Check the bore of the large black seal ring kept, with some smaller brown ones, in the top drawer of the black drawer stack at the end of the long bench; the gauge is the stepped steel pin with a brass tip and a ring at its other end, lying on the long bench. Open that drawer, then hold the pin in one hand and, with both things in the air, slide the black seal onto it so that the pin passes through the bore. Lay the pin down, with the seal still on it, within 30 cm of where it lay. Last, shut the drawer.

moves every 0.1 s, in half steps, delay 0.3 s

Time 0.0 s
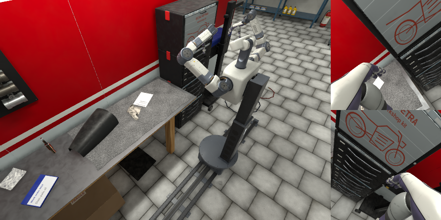C546 R662675674500600500429500571096t515488623i521606624m504606625r487607622l472604602e723692636 L564675604500600500571500429096t515512623i521394624m504394625r487393622l472396602e525647528

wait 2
Ri501500500r500489501l500498501
Ri502500500m501500500r500458494l502476507
Rm502500500r502437467l506446496
Rm502500500r503451448l507440468
Ri501500500r502479458l505464455
Rl501490466
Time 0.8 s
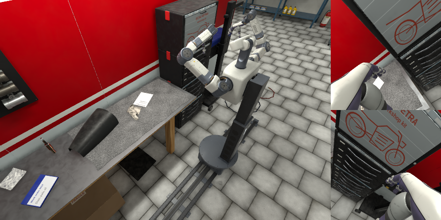C546 R662675674500600500429500571096t515488623i523605624m505606625r487575619l473587608e723692636 L564675604500600500571500429096t515512623i521394624m504394625r487393622l472396602e525647528

hold
Rr500500498l500502495
Rr500500498l500501497
Rr500500498l501500498 Li501500500r500511501l500502501
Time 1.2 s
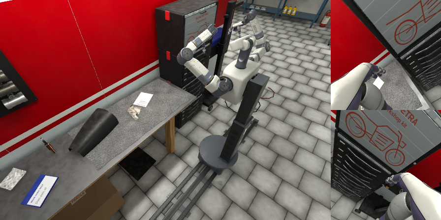C546 R662675674500600500429500571096t515488623i524605624m506606625r490539570l478538564e723692636 L564675604500600500571500429096t515512623i521394624m504394625r487393622l472396602e525647528

Rr500500498 Li502500500m501500500r500542494l502524507
Li502500500m502500500r502563467l506554496
Lr503549448l507560468
Rr500501499 Lr502521458l505536455
Ll501510466
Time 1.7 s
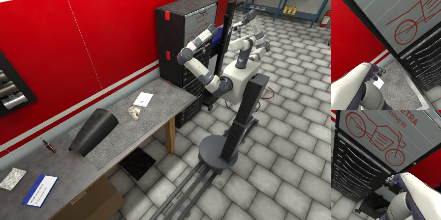C546 R662675674500600500429500571096t515488623i524605624m506606625r490539568l479539560e723692636 L564675604500600500571500429096t515512623i522395624m504394625r487412622l472403606e525647528

hold
Rt500501500i500499500m500499500 Lt500499500i500501500m500501500r500499495l500499495
R478508509505498503500t500512501i500485501m500488500 L486512506498502508500t500488501i500514501m500512500l501499497e503492495
R442522523515496505500i500485501 L463532517494504517500t500491501e504488491
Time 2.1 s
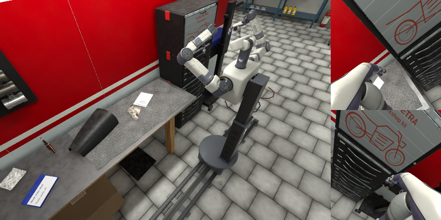C546 R662675674500600500429500571096t515488623i524605624m506606625r490540567l479539560e723692636 L564675604500600500571500429096t515512623i523394624m506394625r490460571l479462566e526647528

R415534534522496506500t500513501i500488500m500488500 L443546526492506525500t500493501i501506500m500510500e502496496
R402538537522494509500t500511500i500489500m500488500e480518519 L437552529491506527500t500495500i501502500
R398538540524494510500t500512500i500488500m500488500e475522524 L436552531492508530500t500490501i500504500m500503500r500500499l500500499
R403536540524494510500t500512500i500488500m500488500e471526524 L439552530492508530500t500497500i500501500r500501500
